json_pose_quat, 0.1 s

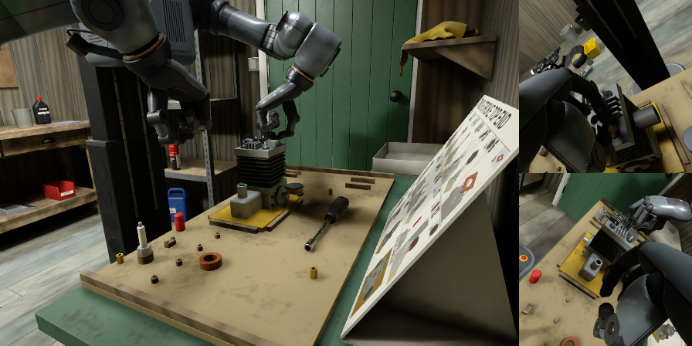R 464 -290 215, 0 0 -100, -5 100 0, 0, tips 17 34 107, 25 58 109, 6 44 75, -13 40 67. L 478 -4 177, 0 -1 -100, 97 26 0, 0, tips 17 -35 107, 25 -58 108, 6 -45 64, -14 -43 56. Base. Camera 848 -650 301, -53 81 -26, 84 54 -5
{"right": {"position": [0.464, -0.290, 0.215], "rotation": [0.000, 0.026, -1.000, -0.001], "gripper": 0.000, "thumb": [0.017, 0.034, 0.107], "index": [0.025, 0.058, 0.109], "middle": [0.006, 0.044, 0.075], "ring": [-0.013, 0.040, 0.067]}, "left": {"position": [0.478, -0.004, 0.177], "rotation": [0.003, 0.609, 0.793, -0.001], "gripper": 0.000, "thumb": [0.017, -0.035, 0.107], "index": [0.025, -0.058, 0.108], "middle": [0.006, -0.045, 0.064], "ring": [-0.014, -0.043, 0.056]}, "base": [0.000, 0.000, 0.000]}

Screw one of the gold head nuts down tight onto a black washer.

{"right": {"position": [0.464, -0.289, 0.216], "index": [0.025, 0.058, 0.108]}, "left": {"position": [0.478, -0.003, 0.178], "rotation": [0.002, 0.458, 0.889, 0.000], "gripper": 0.001, "thumb": [0.017, -0.036, 0.107], "index": [0.025, -0.059, 0.108], "ring": [-0.013, -0.042, 0.057]}}
